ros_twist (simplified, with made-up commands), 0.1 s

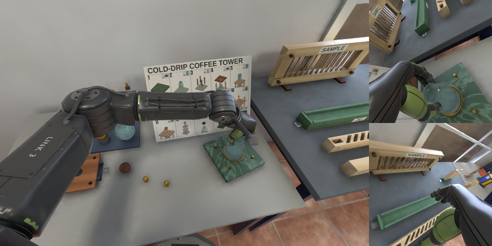R 521 -523 1091, -1 0 -100, 76 -64 0, 96, tips 15 -12 123, 21 106 124, 4 106 125, -13 107 122, -28 104 102. L 447 -179 827, 2 1 -100, -50 87 0, 37, tips 16 -20 124, 24 -72 125, 6 -72 125, -10 -43 56, -22 -42 51. Base. Camera 101 -2 1307, 66 2 -75, 2 -100 0

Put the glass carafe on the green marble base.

right_twist: {linear: {x: 0.000, y: 0.000, z: 0.000}, angular: {x: 0.00, y: 0.00, z: 0.00}}
right_gripper: {position: 0.096}
right_thumb: {thumb_x: 0.000, thumb_y: 0.000, thumb_z: 0.000}
right_index: {index_x: 0.000, index_y: 0.000, index_z: 0.000}
right_middle: {middle_x: 0.000, middle_y: 0.000, middle_z: 0.000}
right_ring: {ring_x: 0.000, ring_y: 0.000, ring_z: 0.000}
right_little: {little_x: 0.000, little_y: 0.000, little_z: 0.000}
left_twist: {linear: {x: 0.001, y: -0.002, z: 0.007}, angular: {x: 0.00, y: 0.00, z: 0.00}}
left_gripper: {position: 0.022}
left_thumb: {thumb_x: -0.007, thumb_y: 0.053, thumb_z: 0.011}
left_index: {index_x: 0.005, index_y: -0.020, index_z: 0.003}
left_middle: {middle_x: -0.001, middle_y: -0.029, middle_z: 0.012}
left_ring: {ring_x: 0.000, ring_y: 0.000, ring_z: 0.000}
left_little: {little_x: 0.000, little_y: 0.000, little_z: 0.000}
cmd_vel: {linear: {x: 0.000, y: 0.000}, angular: {z: 0.00}}
